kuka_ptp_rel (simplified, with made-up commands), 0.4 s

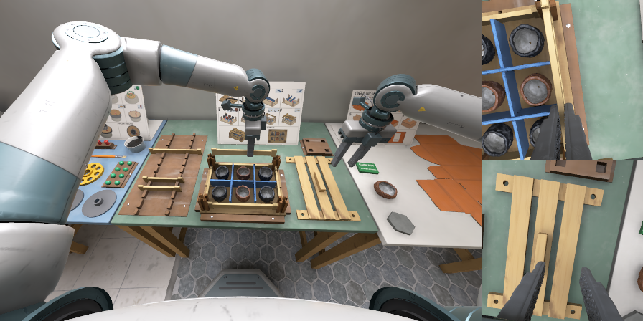R joints 89 66 -85 118 -89 94 -126, 511 -371 139, 0 0 -100, -3 -100 0, 50. L joints 105 9 -108 95 -76 74 -11, 573 -38 128, 0 1 -100, 100 -3 0, 7. Torso joints 685. Base. Head 0 49. Camera 134 -2 583, 66 0 -75, 0 -100 0

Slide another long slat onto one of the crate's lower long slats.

L: PTP_REL {A1 -0.14, A2 -1.46, A3 -1.17, A4 -0.23, A5 -0.88, A6 0.70, A7 1.31}
L: GRIP(0.0)
